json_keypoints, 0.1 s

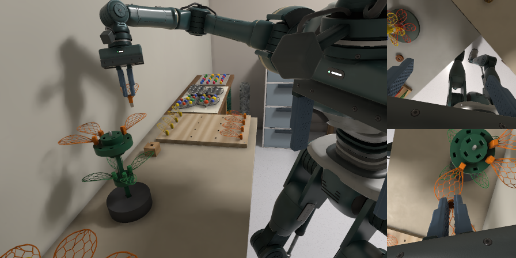R 505 -287 306, 3 34 -94, 100 -9 0, 9. L 312 236 345, 0 0 -100, -1 -100 0, 110. Base. Camera 512 404 518, -23 -86 -46, -95 30 -9
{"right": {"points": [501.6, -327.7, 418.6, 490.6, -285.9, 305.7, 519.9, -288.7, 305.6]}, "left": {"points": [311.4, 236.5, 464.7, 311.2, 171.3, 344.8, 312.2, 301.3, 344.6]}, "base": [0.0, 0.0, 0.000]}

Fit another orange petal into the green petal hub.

{"right": {"points": [547.5, -292.7, 406.0, 538.3, -251.0, 293.1, 565.0, -253.5, 293.2]}, "left": {"points": [311.7, 236.5, 464.8, 311.4, 171.1, 345.0, 312.4, 301.1, 344.6]}, "base": [-0.3, -0.1, 0.000]}
